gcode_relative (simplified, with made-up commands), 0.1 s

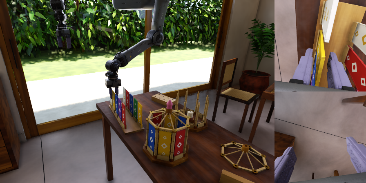R 311 -435 418, 0 0 -100, 0 100 0, 94. L 336 59 128, -1 0 -100, -82 57 1, 29. Base. Camera 1157 772 600, -78 -50 -38, -54 84 1

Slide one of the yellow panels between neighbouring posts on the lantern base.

T2 G91 G1 X0.8 Y-0.6 Z-3.1 A0.0 B0.0 C0.0 S0.2
